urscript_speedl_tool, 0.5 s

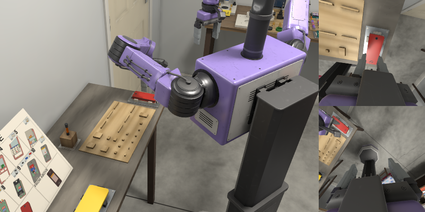R 215 604 1277, 0 100 0, 82 0 57, 94. L -44 874 1298, 0 100 0, 28 0 96, 34. Base. Camera 962, 2 61 80, 100 -3 0

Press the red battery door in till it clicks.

speedl(in_tool([0.000, 0.000, 0.000, 0.00, 0.00, 0.00]), a=5) # right
rq_move(0) # right
speedl(in_tool([-0.065, -0.036, -0.033, 0.00, -0.01, 0.00]), a=5) # left
rq_move(92) # left
set_base([0.000, 0.000, 0.000])
